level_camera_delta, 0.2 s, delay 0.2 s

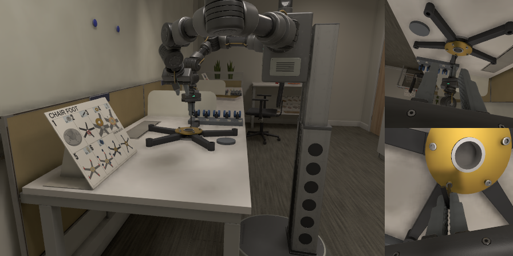R -5 301 1611, 0 100 -1, -83 0 -56, 5. L -40 123 1140, 17 71 69, -97 0 24, 30. Base. Camera 429, 0 24 97, 100 0 0

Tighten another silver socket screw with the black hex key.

R498501499500562500495 L500500500
